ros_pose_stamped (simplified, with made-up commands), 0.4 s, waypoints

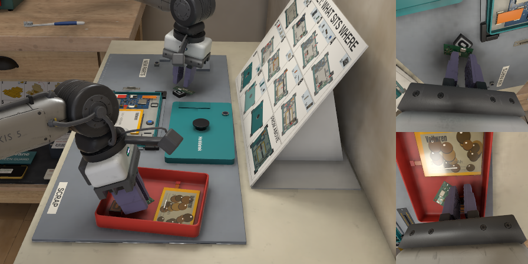R 665 -151 38, 34 5 -94, 15 -99 1, 11. L 659 281 42, -13 4 -99, -97 20 14, 16. Base. Camera 850 -690 518, -13 84 -53, 99 16 1
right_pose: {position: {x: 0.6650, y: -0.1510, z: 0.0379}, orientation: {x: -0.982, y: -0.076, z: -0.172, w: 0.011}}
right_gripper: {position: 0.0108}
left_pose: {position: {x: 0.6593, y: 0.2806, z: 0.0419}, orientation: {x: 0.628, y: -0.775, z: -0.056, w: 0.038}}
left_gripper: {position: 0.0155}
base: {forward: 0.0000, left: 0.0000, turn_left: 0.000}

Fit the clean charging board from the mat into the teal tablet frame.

right_pose: {position: {x: 0.6650, y: -0.1510, z: 0.0339}, orientation: {x: -0.982, y: -0.076, z: -0.173, w: 0.009}}
right_gripper: {position: 0.0000}
left_pose: {position: {x: 0.6589, y: 0.2825, z: 0.0319}, orientation: {x: 0.628, y: -0.775, z: -0.056, w: 0.038}}
base: {forward: 0.0000, left: -0.0002, turn_left: 0.000}
